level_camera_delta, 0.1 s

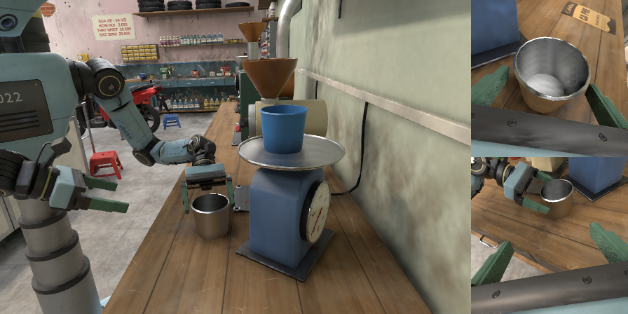R -275 283 550, 74 50 46, 53 0 -85, 110. L -85 378 660, 16 49 -85, -98 1 -18, 110. Camera 442, -2 35 94, 100 4 0

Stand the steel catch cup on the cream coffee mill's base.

R500500500 L503510485500500500500
